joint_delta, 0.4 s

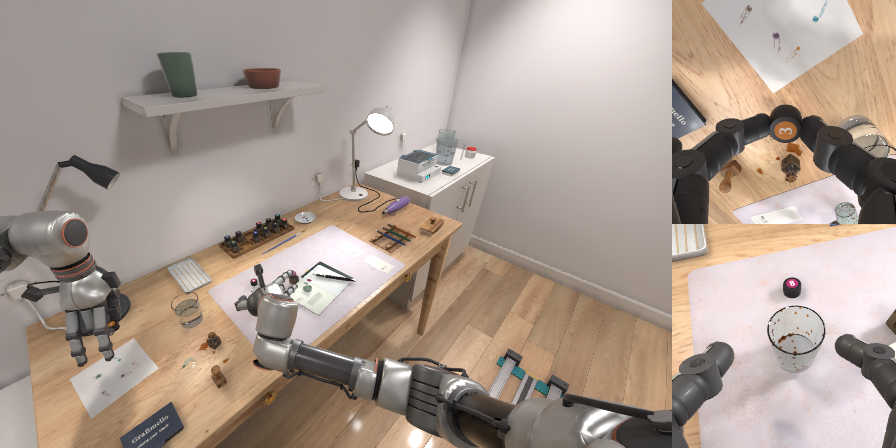R joints 34 12 -54 82 -15 -56 147, 753 -93 826, 86 5 -50, 8 -100 5, 66, tips 0 -43 145, 23 100 131, 0 41 146, -23 100 131. L joints 76 23 -65 50 -112 97 11, 707 220 914, 0 -1 -100, 98 -21 0, 15, tips 0 18 144, 23 -78 145, 0 -15 146, -23 -78 145. Torso joints 671. Base. Camera 131 -38 1423, 76 -36 -53, -43 -90 0

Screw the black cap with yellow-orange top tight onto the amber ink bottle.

R490550453599560549419485t500507500i500502498m500492500r500502498 L500500500500500500500485t500482493i500500500m500528485r500500500 B500500500
